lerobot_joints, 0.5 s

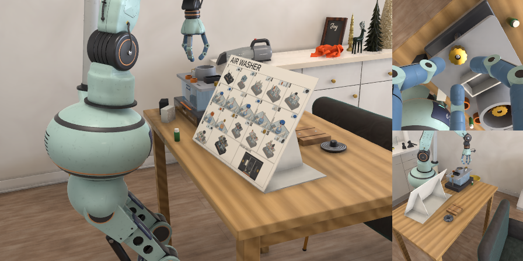R joints -40 10 113 -7 50 110, 314 268 208, 0 0 -100, 41 -91 0, 33, tips 0 -24 146, 22 12 146, -21 12 146. Torso joints 259. Base. Camera -182 -1334 496, 28 90 -34, 95 -31 -4
{"j1.pos": -40.2, "j2.pos": 10.1, "j3.pos": 112.9, "j4.pos": -7.1, "j5.pos": 50.5, "j6.pos": 110.4, "grip.pos": 23, "thumb_x.pos": 0.0, "thumb_y.pos": -24.5, "thumb_z.pos": 146.3, "index_x.pos": 21.5, "index_y.pos": 12.0, "index_z.pos": 146.2, "middle_x.pos": -21.4, "middle_y.pos": 12.0, "middle_z.pos": 146.2, "t1.pos": 259.4, "forward.pos": 0.0, "left.pos": 0.0, "turn_left.pos": 0.0}

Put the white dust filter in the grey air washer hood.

{"j1.pos": -40.2, "j2.pos": 10.0, "j3.pos": 113.0, "j4.pos": -7.1, "j5.pos": 50.5, "j6.pos": 110.3, "grip.pos": 23, "thumb_x.pos": 0.0, "thumb_y.pos": -24.4, "thumb_z.pos": 146.3, "index_x.pos": 21.6, "index_y.pos": 11.2, "index_z.pos": 146.2, "middle_x.pos": -21.5, "middle_y.pos": 12.1, "middle_z.pos": 146.1, "t1.pos": 259.4, "forward.pos": -77.6, "left.pos": -26.8, "turn_left.pos": 0.0}
